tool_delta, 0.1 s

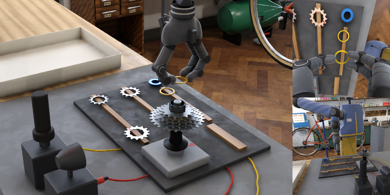R 94 549 1123, 0 100 0, 82 0 57, 28, tips 0 -26 158, 15 25 160, -15 24 159. Camera 630, 0 47 88, 100 -1 0

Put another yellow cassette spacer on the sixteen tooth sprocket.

R472476459500500500485t500501499i500498499m500499500
